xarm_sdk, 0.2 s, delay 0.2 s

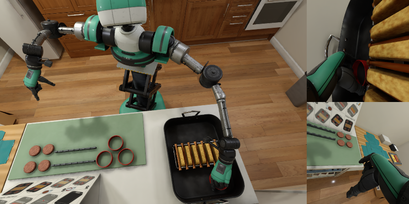R 466 -349 201, 0 0 -100, 98 -18 0, 65, tips 15 -7 125, 15 101 125, 6 44 74, -10 40 66, -21 39 60. L 594 645 22, 19 40 -90, -93 37 -3, 63, tips 15 7 124, 15 -99 126, 6 -43 74, -10 -40 66, -21 -39 60. Base. Camera 721 369 846, -48 -17 -86, -30 95 -2
right.set_servo_cartesian([465.7, -348.7, 201.0, -180.0, -0.3, 79.5])
right.set_gripper_position(572)
right.move_thumb(15.1, -7.3, 124.5)
right.move_index(14.9, 101.3, 125.1)
right.move_middle(6.2, 43.5, 74.3)
right.move_ring(-9.7, 40.1, 66.0)
right.move_little(-20.9, 38.8, 59.8)
left.set_servo_cartesian([593.8, 645.1, 22.2, -178.3, 26.1, -111.1])
left.set_gripper_position(558)
left.move_thumb(15.1, 6.6, 124.3)
left.move_index(15.0, -99.5, 125.7)
left.move_middle(6.4, -43.2, 73.9)
left.move_ring(-9.7, -40.1, 66.0)
left.move_little(-21.1, -39.4, 59.7)
base.move(0.0, 0.0, 0.0)

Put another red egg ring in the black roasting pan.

right.set_servo_cartesian([465.6, -348.7, 200.9, -180.0, -0.3, 79.5])
right.set_gripper_position(574)
right.move_thumb(15.1, -7.3, 124.7)
right.move_index(14.9, 101.3, 125.4)
right.move_middle(6.2, 43.0, 74.0)
right.move_ring(-9.8, 40.1, 65.2)
right.move_little(-20.7, 38.7, 59.8)
left.set_servo_cartesian([594.6, 641.8, 68.0, -178.3, 26.1, -111.2])
left.move_thumb(15.3, 7.2, 124.8)
left.move_index(15.0, -100.1, 125.1)
left.move_middle(6.4, -43.5, 73.4)
left.move_ring(-9.7, -40.1, 65.8)
left.move_little(-20.9, -39.5, 59.8)
